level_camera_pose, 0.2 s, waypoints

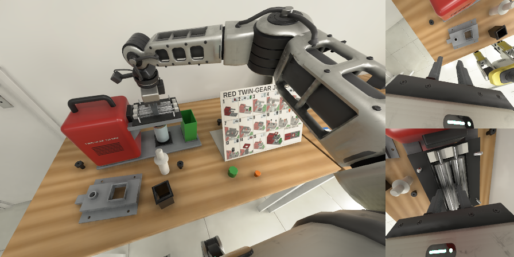R -143 290 400, -8 97 25, -27 -26 93, 34. L -383 155 163, 0 100 0, 91 0 -41, 34. Base. Head -16 45. Camera 512, 0 71 71, 100 0 0
R464572350492597525473474593034 L404539291500600500591500459034 B500500500 E500500

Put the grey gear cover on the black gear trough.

R464569350492597525473474593034
